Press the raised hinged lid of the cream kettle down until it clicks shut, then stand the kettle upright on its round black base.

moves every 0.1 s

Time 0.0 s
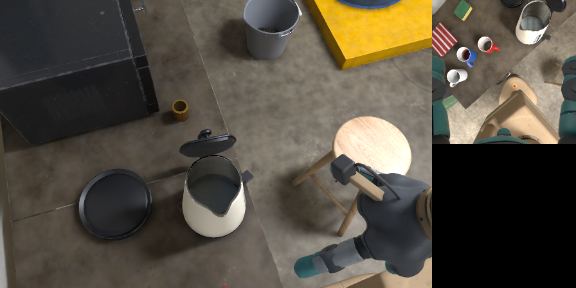C565 R547628280458590510577530557133t500420620i570540620m430540620e676581249

hold
R498501503500499500500
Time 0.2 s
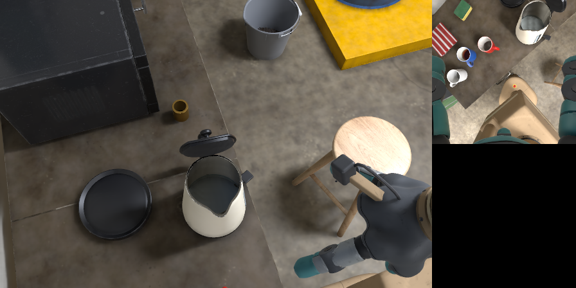C565 R547628280458590510577530557133t500420620i570540620m430540620e676581249

R495503507500496501500
R489507514500492503500
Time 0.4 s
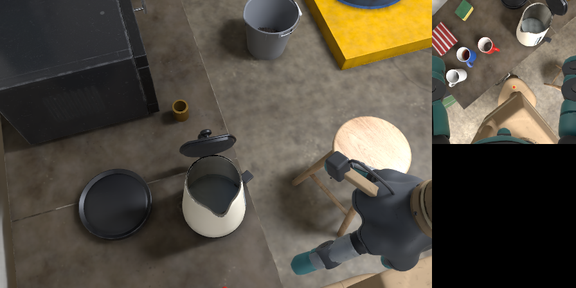C565 R545629282456590508574531560133t500420620i570540620m430540620e674580248

R482512522500488504500
R477515528500484505500
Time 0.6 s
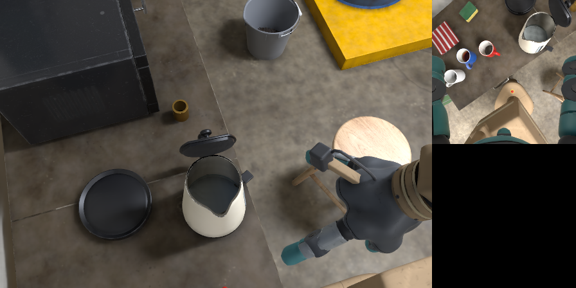C565 R541632287453588504566533567133t500420620i570540620m430540620e669578246

R475517531500482505500
R475517532499482505500
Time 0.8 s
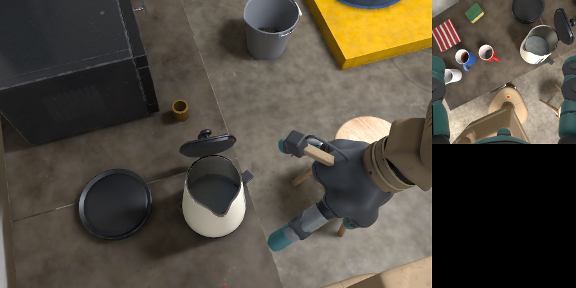C565 R535636294449586496555536575133t500420620i570540620m430540620e661575246

R475517532499482505500
R475517533500482506500
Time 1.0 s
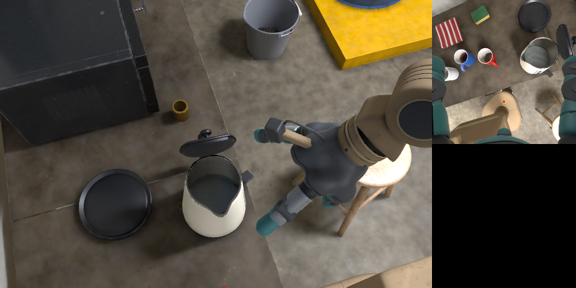C565 R530640301447584489543538582133t500420620i570540620m430540620e650572249

R475517533500482506500
R475517532500483505500
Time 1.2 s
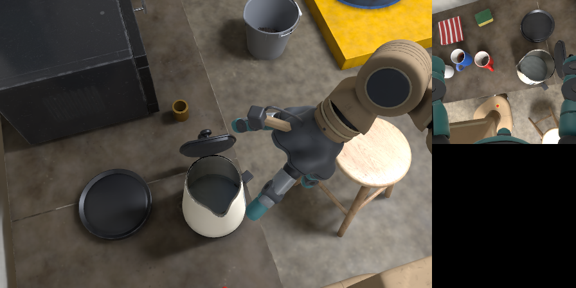C565 R524644308445581481529540587133t500420620i570540620m430540620e640571255

R475517532500483505500
R475517532500482505500
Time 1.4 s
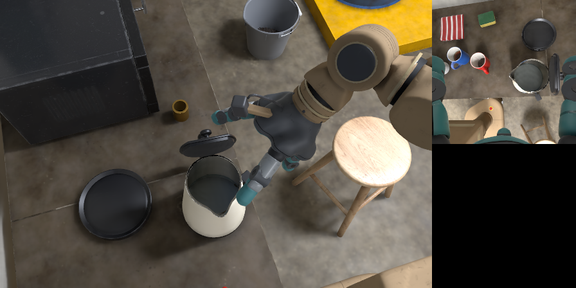C565 R519648315445579474516541590133t500420620i570540620m430540620e630570262

R475517532500482505500
R475517532500482505500
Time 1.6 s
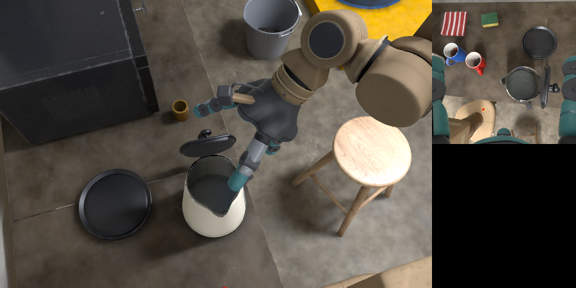C565 R513652322446577466502541591133t500420620i570540620m430540620e620572271

R475517532500482505500
R476516531500482505500
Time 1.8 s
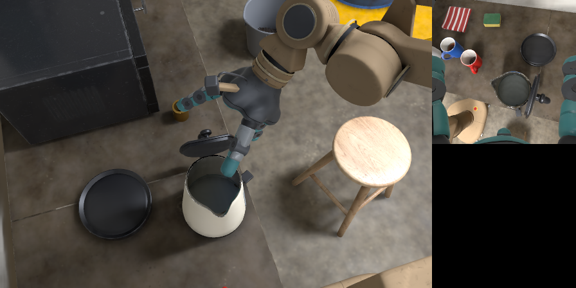C565 R508655329448575459488541590133t500420620i570540620m430540620e611576280

R477515528500483506500
R480514524499483506500
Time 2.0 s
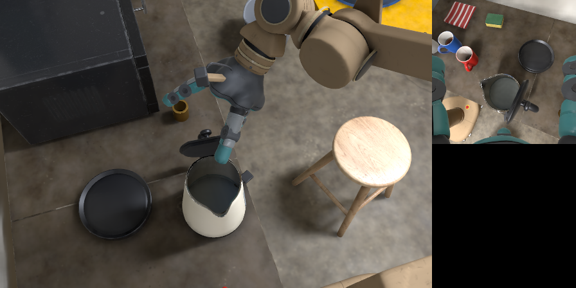C565 R503659335451573452474540588133t500420620i570540620m430540620e603581289

R484512520499483505500
R485512518500484504500
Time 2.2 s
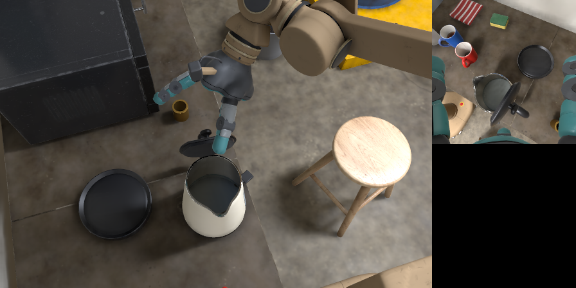C565 R500661339455571446461540583133t500420620i570540620m430540620e597587296

R485512516500487504500
R485516514500489504500
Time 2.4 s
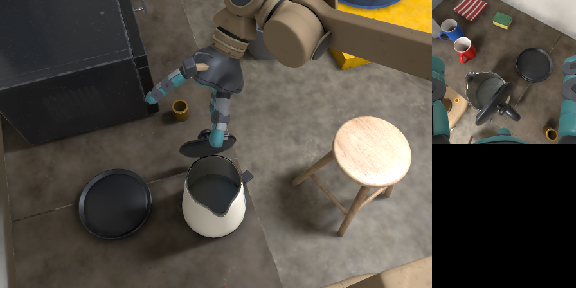C565 R496664343458569441452538579133t500420620i570540620m430540620e592592301

R485522511500491503500
R488522505500493502500
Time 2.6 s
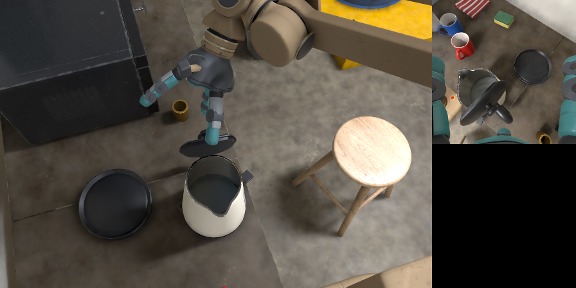C565 R494668345460569439448537577133t500420620i570540620m430540620e588598305

R494517498500494501500
R499509495
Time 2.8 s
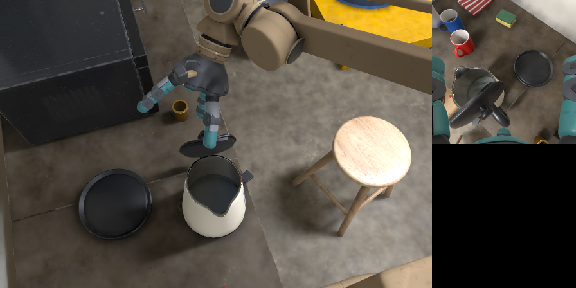C565 R492673344463568437443537574133t500420620i570540620m430540620e585601307

R500503497500499501500
hold
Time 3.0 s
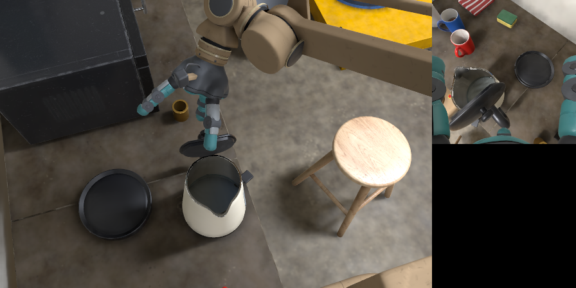C565 R492673344463568437443537573133t500420620i570540620m430540620e585602307

R501499500500500500500
Ri499500500m498501499
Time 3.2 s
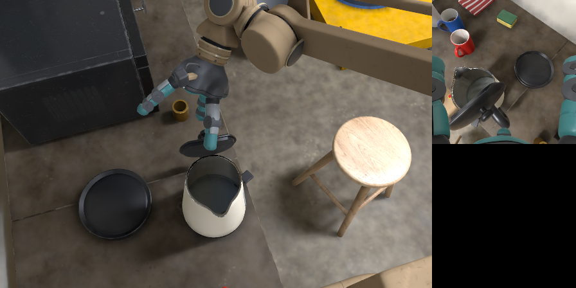C565 R492673344463568437443537573133t500420620i570540620m430540620e585602307

Rt500508501i498499500
Rt500527506i483490506
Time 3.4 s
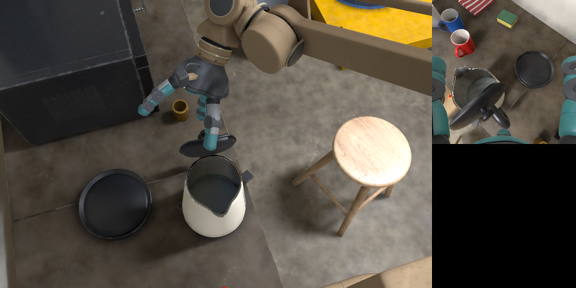C565 R492673344463568437443537573133t500424621i568539620m429541619e585602307

Rt500528505
Rt500527501i483490505
